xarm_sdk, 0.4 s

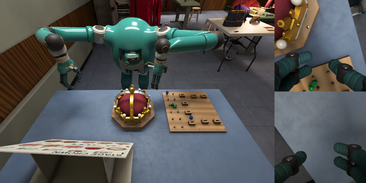R 495 -270 972, -1 0 -100, 94 -34 -1, 40, tips 0 -29 145, 12 28 146, -12 28 146. L 419 198 932, 4 -4 -100, -95 30 -4, 24, tips 0 21 145, 12 -20 147, -12 -20 147. Base. Camera 988 157 1421, -71 -10 -70, -12 99 -2
right.set_servo_cartesian([494.6, -269.5, 972.3, -179.6, 0.3, 70.0])
right.set_gripper_position(266)
right.move_thumb(0.0, -29.0, 145.2)
right.move_index(11.5, 27.6, 146.1)
right.move_middle(-11.5, 27.7, 146.1)
left.set_servo_cartesian([419.4, 197.8, 932.2, -177.4, -1.3, -107.8])
left.set_gripper_position(159)
left.move_thumb(0.0, 20.9, 145.3)
left.move_index(11.5, -19.8, 146.8)
left.move_middle(-11.5, -19.8, 146.6)
base.move(0.0, 0.0, 0.0)

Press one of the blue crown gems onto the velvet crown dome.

right.set_servo_cartesian([494.4, -269.6, 972.3, -179.6, 0.3, 70.0])
right.set_gripper_position(268)
right.move_thumb(0.0, -29.1, 145.1)
right.move_index(11.5, 27.7, 146.1)
right.move_middle(-11.5, 27.9, 146.0)
left.set_servo_cartesian([379.2, 269.1, 896.5, -180.3, -0.3, -87.7])
left.set_gripper_position(157)
left.move_thumb(0.0, 20.8, 145.3)
left.move_index(11.5, -19.9, 146.8)
left.move_middle(-11.5, -19.9, 146.6)
